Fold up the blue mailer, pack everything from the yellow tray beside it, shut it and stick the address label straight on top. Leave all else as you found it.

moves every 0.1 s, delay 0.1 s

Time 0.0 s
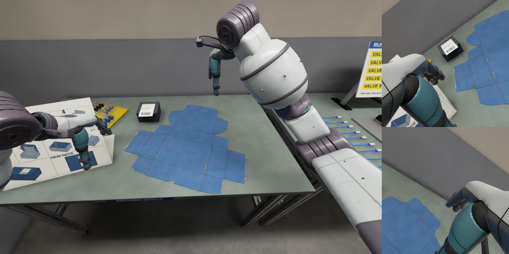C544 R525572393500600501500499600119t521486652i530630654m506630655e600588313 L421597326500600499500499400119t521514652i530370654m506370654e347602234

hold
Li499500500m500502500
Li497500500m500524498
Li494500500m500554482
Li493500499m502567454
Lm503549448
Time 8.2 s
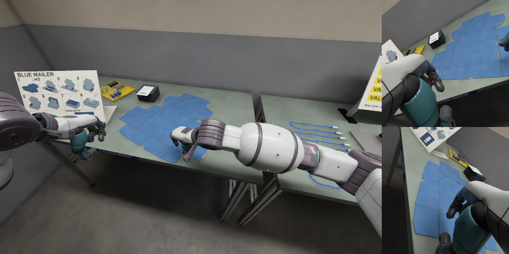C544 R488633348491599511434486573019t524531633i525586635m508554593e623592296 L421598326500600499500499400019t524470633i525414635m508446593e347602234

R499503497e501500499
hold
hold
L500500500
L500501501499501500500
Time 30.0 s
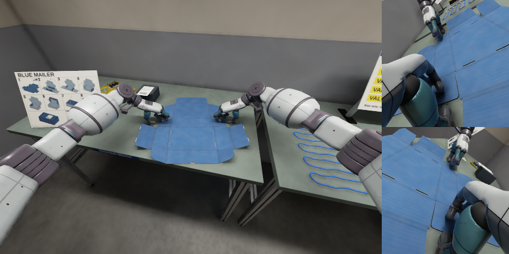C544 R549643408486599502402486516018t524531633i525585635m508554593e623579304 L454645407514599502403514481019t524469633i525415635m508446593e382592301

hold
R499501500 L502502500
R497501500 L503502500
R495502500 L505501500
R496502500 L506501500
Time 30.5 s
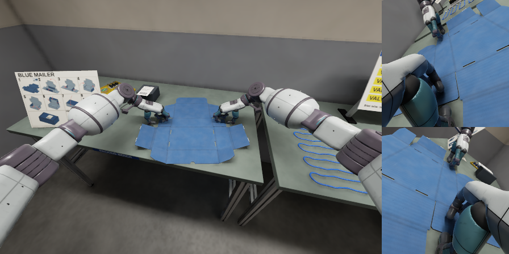C544 R548643408486599502402486516018t524531633i525585635m508554593e622579304 L455645407513599502403514481019t524469633i525415635m508446593e382592301

R496501500 L505501500
R496501500 L505501500t501500500
R495501500t500499501 L505501500
R495501500 L505501500
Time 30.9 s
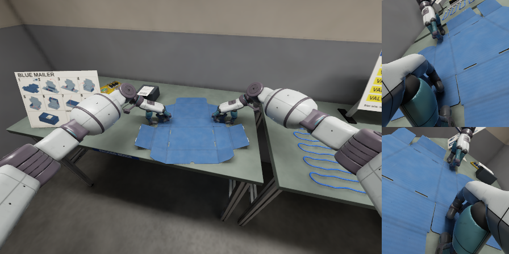C544 R546644408487599502402486516018t524531633i525585635m508554593e622580304 L457645407513599502403514481019t524470633i525415635m508446593e383592301

R495501500 L505501500
R501501500t501501500 L499501500
Lt501498499
hold
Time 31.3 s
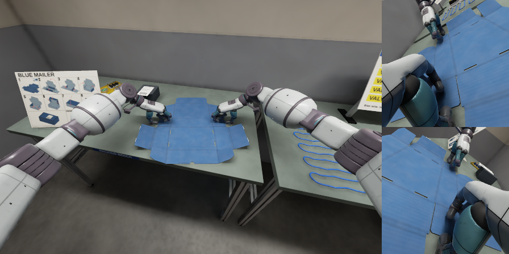C544 R546643408487599502402486516019t524530634i525585635m508554593e621580304 L457645407514599502403514481018t524469633i525415635m508446593e384592301

Rt501501500
Lt500499500
R499499500 L501499500
R499495500 L501495500
R498491500 L502491501
R497488500t500501499 L503488500
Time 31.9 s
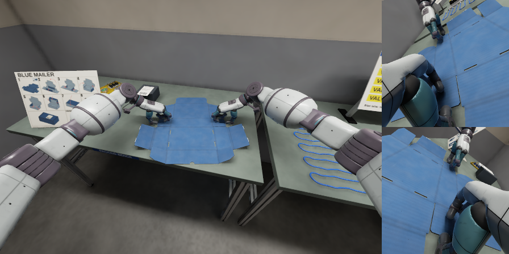C544 R546642408486599502402486516019t525530634i525585635m508554593e622579304 L457644407514599502403514481019t524470633i525415635m508446593e383592301

R495487500t500502499 L505486500
R492484500 L507484500
R489482501t500502498 L510482501
R486483501t500503498 L514483501
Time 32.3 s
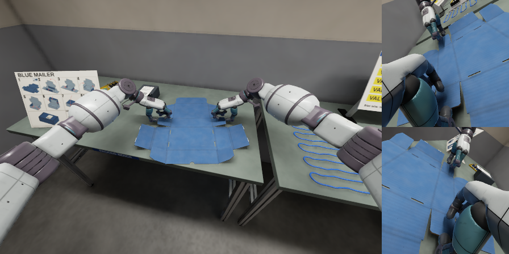C544 R545637408487599502402486516020t524529634i525585635m508554593e622578304 L458639407513599502403514481019t524470634i525415635m508446593e383590302

R484485500e498491505 L516485500t500497499
R484489500 L516489500
R486493501 L514493501
Rt500502500 L509498501
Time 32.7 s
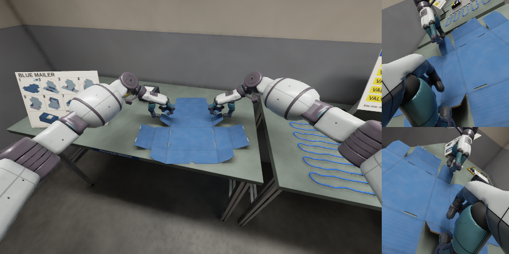C544 R540629408487599502402486516018t524531632i525585635m508554593e622574307 L463631407513599502403514481019t524470633i525415635m508446593e384588305

hold
R498504501t500501501
hold
R500502501t500500502 L500503501500500499500
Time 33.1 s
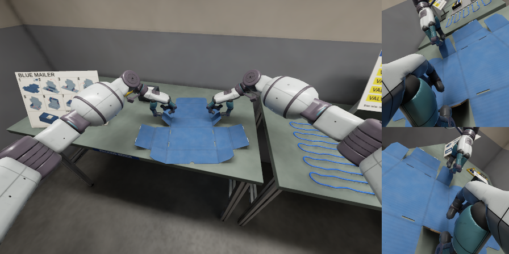C544 R538628408487599502402486516017t524532631i525585635m508554593e621574307 L465630407513599502403513481018t524469633i525415635m508446593e385588305

R504495500 L495501500501502496500
R504490496500501499500t500500502 L490499500501504492500
R492491485500502498500t500499501 L487496499502504491500t500500501
R478496475499502497500t500499500 L487497498502503491500t500501500e495505494
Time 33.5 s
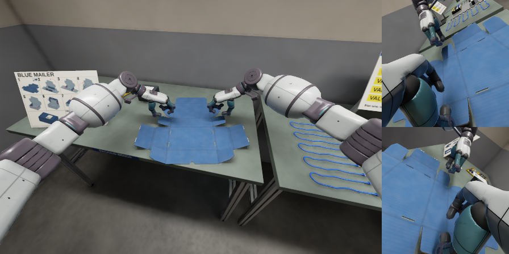C544 R539626407487599502402487517017t524532633i525585635m508554593e623572305 L463629407519598503403519485017t524468633i525415635m508446593e384589303

R470500469499502496500 L486505498501503491500e496507493
R467501468499503496500 L485510500501502490500t500501500
R465503467499503496500e503493500 L486516500501501490500
R466502468499502496500 L489518500501500491500
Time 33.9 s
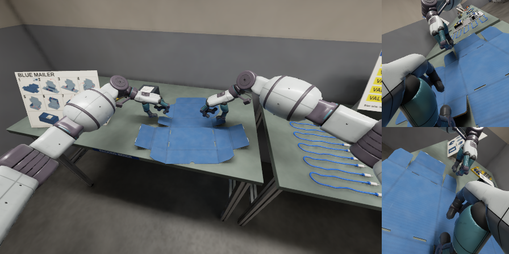C544 R527625395493600502402493521018t524531634i525585635m508554593e627571304 L458630406533594504406533489018t524469633i525415635m508446593e382593300

R467502469499502496500 L494519500501500492500
R471508472498502497500 L498519500501500493500
R481517482499502498500 L501517500501500494500
R491527492 L505513500500500495500
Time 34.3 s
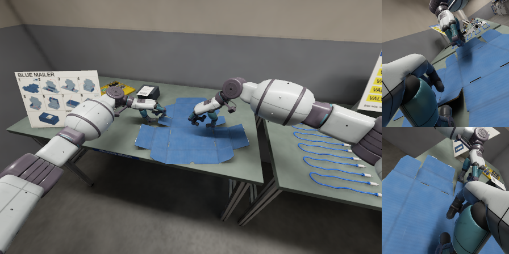C544 R512628380500600500403500525018t524531634i525585635m508554593e625570305 L456639407546589506412546490018t524469633i525415635m508446593e385600297

R498533497e496512499 L509509500500500497500
R500533499 L512505501
R501523500 L514506500500500499500
R500515501 L516503500
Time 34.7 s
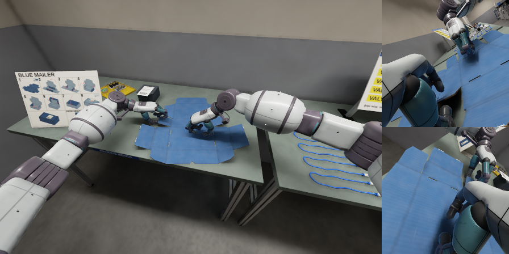C544 R511640379500600500403500525018t524531634i525585635m508554593e624574305 L458641407549587506413549490018t524469633i525415635m508446593e387602297

R500511501 L520496500
R500509500 L524487501500500498500t501501500e503499503
R501506500i500501501 L525479501
Ri500501502 L526478501500500498500
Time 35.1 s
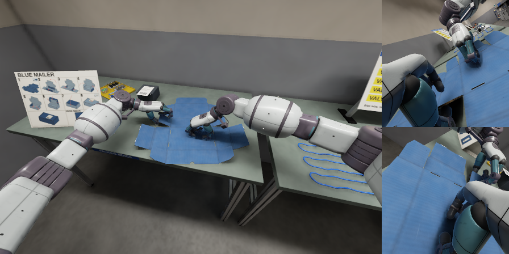C544 R511644379500600500403500525018t524531633i526585634m508554593e623576304 L466638407549587505414550490018t524469633i525415635m508446593e389602298

R501506500 L530484501500500497500
Ri499501502 L533491501501500497500
L534501501501500497500t500498498
Rt500499501i499502503 L532509501500500497500e515508503
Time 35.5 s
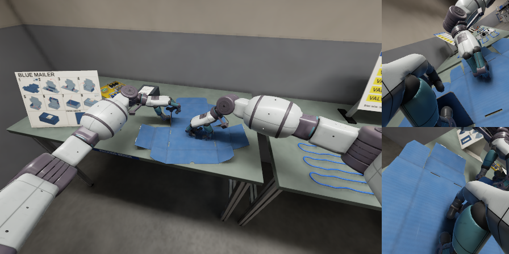C544 R511644379499600500403499525018t524531633i526585634m508554593e624577304 L481631407552585506416553491020t525470634i525415635m508446593e395604301

L525514501500499497500t499498499e513508502
L519515501
Ri499503503 L512515501500500499500
L508513501500500499500
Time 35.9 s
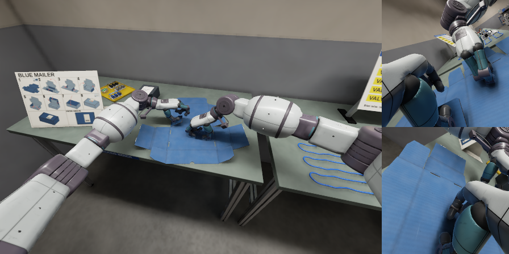C544 R511644379499600500403499525018t524531633i526584634m508554593e623577304 L491636407555583506417555490018t524469632i525415635m508446593e399606302

Ri499504503 L506513501t500500501
Rt500499500 L505513501
Ri499504503 L505513501
Ri499504503 L504509501
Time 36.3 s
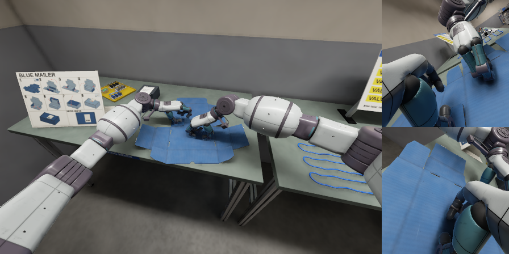C544 R511644380499600501403499525018t524531634i525585635m508554593e624577305 L493638408554584507417555490018t523468633i525415635m508446593e401607303

Ri499505503 L504498501
L503485501500501498500t501501501
Rt500501500 L500473502500500500500e492489504
L494468501500500502500e486483505
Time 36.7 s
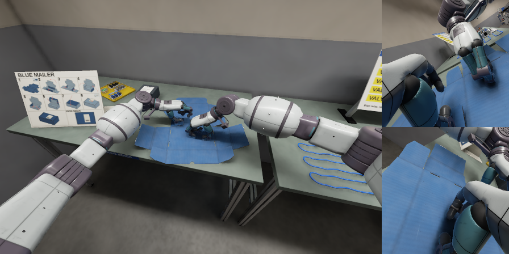C544 R511644379499600500403499525019t524530633i526585634m508554593e624577304 L494636407554584506416554490018t524469633i525415635m508446593e400606302

Ri498505504 L490467500499500505500
L486471495499500507500t500500499
L482485479499500506500
L480502462499500505500
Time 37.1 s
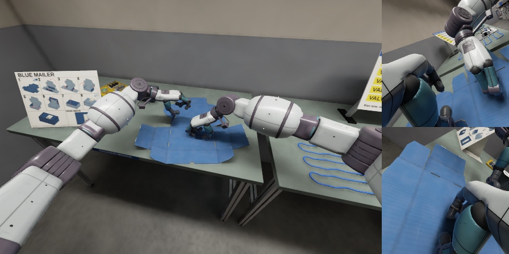C544 R511644379499600500403499525018t524531633i525585635m508554593e623577304 L488620405546589506412546490019t524469633i525415635m508446593e389598302

Ri498506504 L478507456499500504500e460501469
L478505456499501504500e461497469
L479506456499501504500e464496469
L480508456498501504500
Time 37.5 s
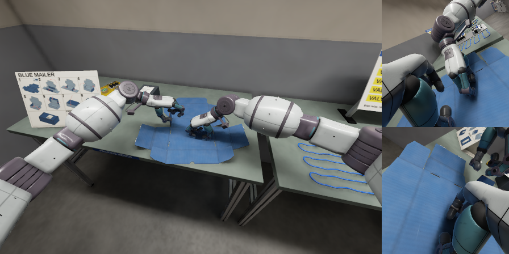C544 R511644379499600501403499525018t524531633i525585635m508554593e624577304 L480622388540591506409541489019t524469633i525415635m508446593e376598292

Ri498507504 L479507456498500504500
L479507456499500504500
L479506456499501504500e469488468
L479507457498501504500e470485468
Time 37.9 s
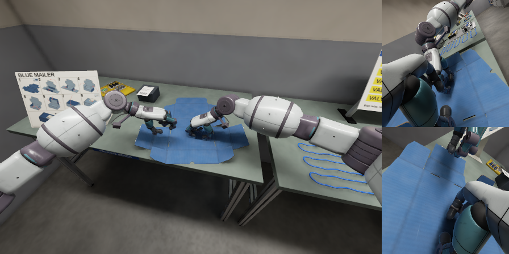C544 R511644379499600501403499525018t524531633i525585635m508554593e624577304 L471625368534594505407534489019t524469633i525415635m508446593e361595277

L478509460498501503500
Ri498507503 L478513467499500500500
Ri498508503 L477522481500500492500
L480530494501501486500
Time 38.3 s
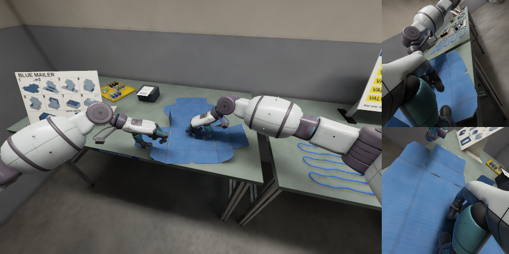C544 R511644379499600501403499525018t524531633i525585635m508554593e624577304 L460629350532595505406532489019t524469633i525415635m508446593e348591259

L490533501501501486500
L503528502501500489500
L515516502500500493500e510516500
Ri498507504 L522504502
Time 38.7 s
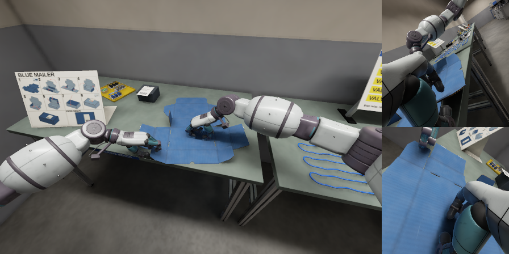C544 R511644379499600500403499525018t524531633i525586635m508554593e624577304 L458640349548588506413548490019t524469633i525415635m508446593e350598253

R500507501 L525497502
L525488502t501500501
L525480502500500498500
L526479501500500498500
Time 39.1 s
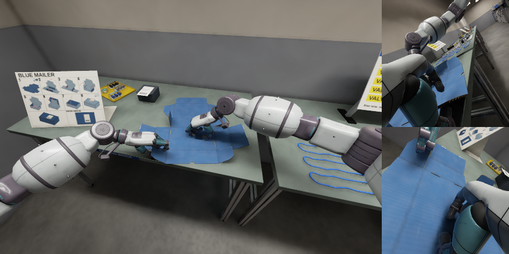C544 R511644379499600500403499525018t524531633i525586635m508554593e624577304 L467638349549587506414550490019t524469633i525415635m508446593e353601257

L530484501501500497500e508503513
Ri498507505 L533492501501500497500
L534500502500500497500t499497498
L531509502500500497500
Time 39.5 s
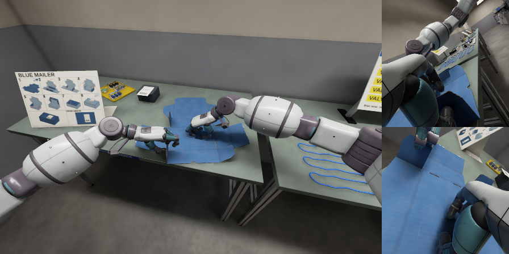C544 R511644380499600501403499525018t524531633i525586635m508554593e624577304 L480631349552585506415552490020t525471635i525415635m508445594e357602263

L524513502500499497500
L519516501
L513515501501500498500
L508514501501500499500
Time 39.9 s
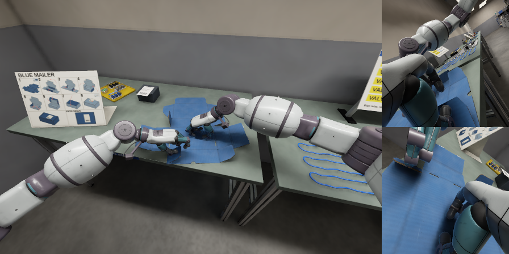C544 R511643380499600501403498525018t524531633i525586636m508554593e624577304 L491635350555583506417555490018t524469633i525415635m508446593e363609266

L505513501
Ri498507503 L505514501
hold
L504509501
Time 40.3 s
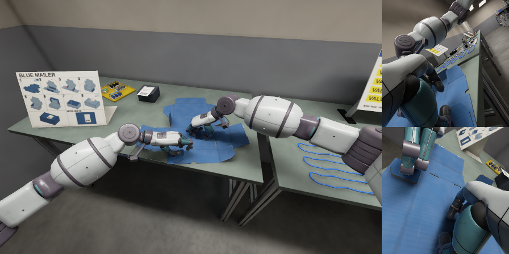C544 R511644380499600501403499525019t524531633i525586636m508554593e624577305 L493638350553584507416554490018t523468632i525415635m508446593e365610267

L504496501e500500501
Ri499506503 L503482501499501498500t501501501e497493505
L499469502499500500500e494486507
L492465502500500503500e490479509
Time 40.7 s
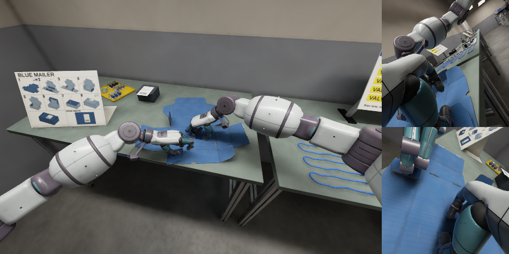C544 R511643379498600500403498525018t524531633i525586635m508554593e624577304 L494635349553585506416553490018t524469633i525415635m508446593e364607268

L486468506499499507500
L484474513498497510500
L483484523497494512500
L485493526497494511500
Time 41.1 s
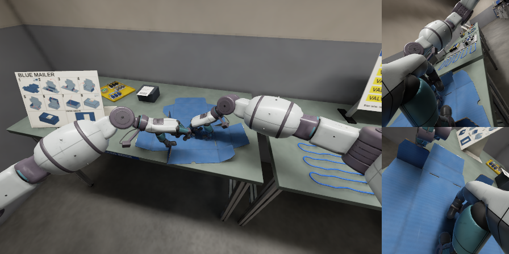C544 R511643379499600501403499525019t524531633i525586635m508554593e624577304 L488620353542591506411542486018t524469633i525415635m508446593e359594275

L491498516498496507500
L497500505
hold
Ri498505504
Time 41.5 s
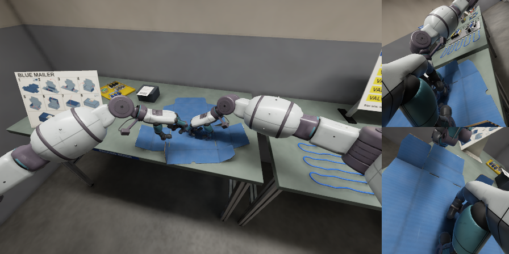C544 R511643379499600501403499525019t524531633i525586635m508554593e624577304 L484619359534594506408534481018t524469633i525415635m508446593e360591278

hold
hold
L500502502
L500503502
hold
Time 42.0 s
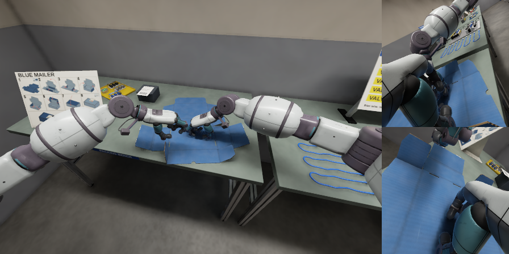C544 R511643379499600501403499525018t524531633i525586635m508554593e624577304 L484619359534594506408534481018t524469633i525415635m508446593e360592278

hold
L492497514499497505500
L484493528497494511500
L481493534497492514500
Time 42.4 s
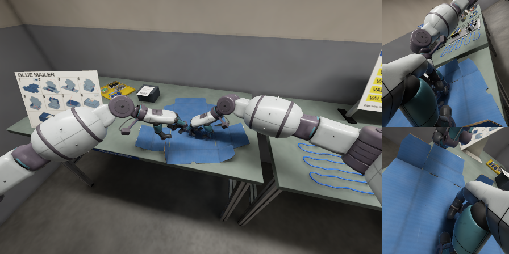C544 R511643380499600501403499525018t524531633i525586635m508554593e624577304 L483619361531595506407532479018t524469633i525415635m508446593e360591280

L483497531497492513500e507480522
L490498519498495508500
L497499507
hold
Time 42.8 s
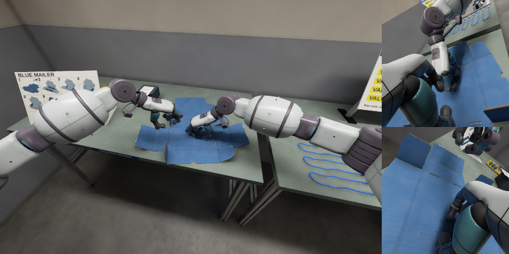C544 R511643379499600501403498525018t524531633i525586635m508554593e624577304 L475617373514599504406515469018t524469633i525415635m508446593e363583288

hold
Li500499501
Lt500503505i498495507
Lt500515515i497482517
